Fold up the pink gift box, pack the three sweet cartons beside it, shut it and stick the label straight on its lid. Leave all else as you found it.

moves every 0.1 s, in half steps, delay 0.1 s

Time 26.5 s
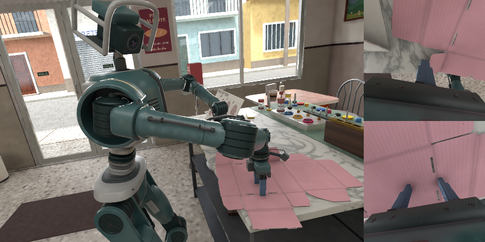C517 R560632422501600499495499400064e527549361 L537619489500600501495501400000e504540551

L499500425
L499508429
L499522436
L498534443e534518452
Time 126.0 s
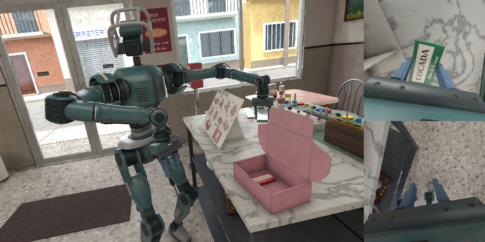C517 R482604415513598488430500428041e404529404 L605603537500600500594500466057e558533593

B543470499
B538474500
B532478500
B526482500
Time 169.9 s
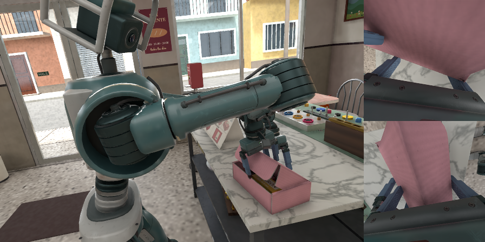C517 R563608421521598506407521471110e548519349 L586621440513595472472531591110e510554480

R458462487501502497500
R440442483500500500500
R443434484498500505500
R461428488498500510500
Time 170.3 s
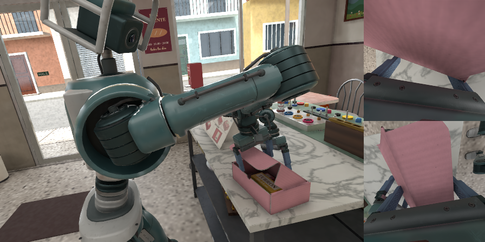C517 R555599418521598506407522471110e547514347 L585622440512595471473531591110e510554481

R485422496497500513500
R516430505496500515500
R540444514495500516500
R532468511497500513500
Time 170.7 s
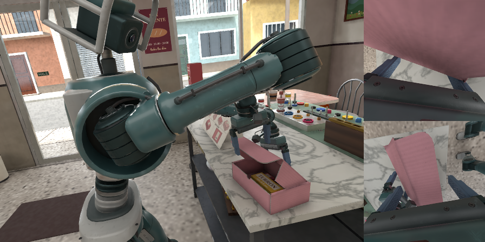C517 R555584418512599504405513471110e545507343 L585622440512595471473531591110e510554481

hold
R500500500
hold
R505502502
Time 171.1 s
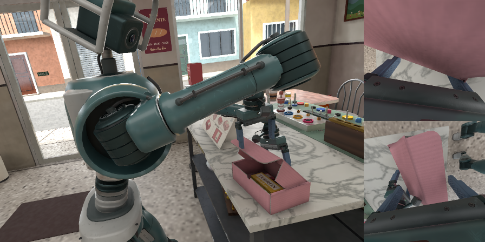C517 R557582419508600503405508471110e546508344 L585622440512595471473531591110e510554481

R527508505497498504500
R544516507497498508500
R529534506498498505500e505522515
R503550501501498497500e504514507
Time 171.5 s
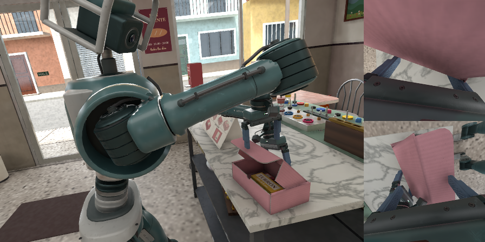C517 R563584420504600502405504470110e546511346 L586622440512595471473531591110e510554481

R492558497504500489500
R499558498504502485500
R513554503504500485500
R521548507505500487500
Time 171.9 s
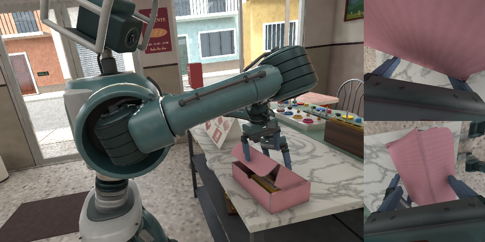C517 R563596420511599503405512470110e547514347 L586622440512595472473531591110e510554480

R518548505
R510546502500500500500
R503540501498500505500
R503530501498500505500
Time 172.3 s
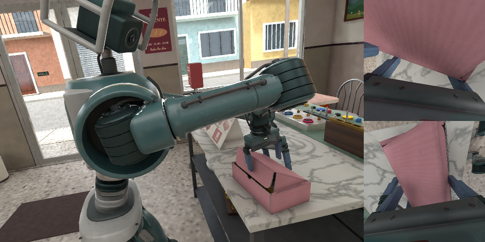C517 R565606421513599504406514470110e548519349 L586622440512595472473531591110e510554480

R500524500497500508500
R500522500497500508500
R502516499
R503506501
